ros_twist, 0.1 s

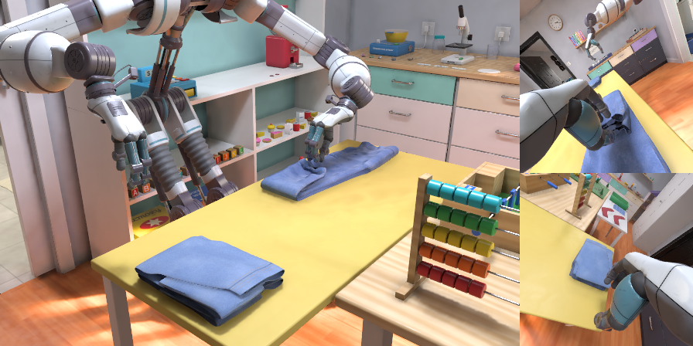R 466 -611 204, -10 1 -100, 97 -24 -10, 69, tips 21 14 153, 30 102 154, 6 103 155. L 568 22 65, -2 -35 -94, 5 94 -35, 28, tips 22 -34 153, 30 -82 155, 6 -82 155. Base. Camera 1345 -1261 635, -57 73 -39, 79 61 -2

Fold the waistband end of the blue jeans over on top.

right_twist: {linear: {x: 0.000, y: 0.000, z: 0.000}, angular: {x: 0.00, y: 0.00, z: 0.00}}
right_gripper: {position: 0.069}
right_thumb: {thumb_x: 0.000, thumb_y: 0.000, thumb_z: 0.000}
right_index: {index_x: 0.000, index_y: 0.000, index_z: 0.000}
right_middle: {middle_x: 0.000, middle_y: 0.000, middle_z: 0.000}
left_twist: {linear: {x: 0.003, y: 0.081, z: 0.012}, angular: {x: 0.28, y: -0.04, z: 0.01}}
left_gripper: {position: 0.029}
left_thumb: {thumb_x: 0.001, thumb_y: 0.008, thumb_z: 0.010}
left_index: {index_x: 0.000, index_y: 0.000, index_z: 0.000}
left_middle: {middle_x: 0.000, middle_y: -0.011, middle_z: 0.000}
cmd_vel: {linear: {x: 0.000, y: 0.000}, angular: {z: 0.00}}
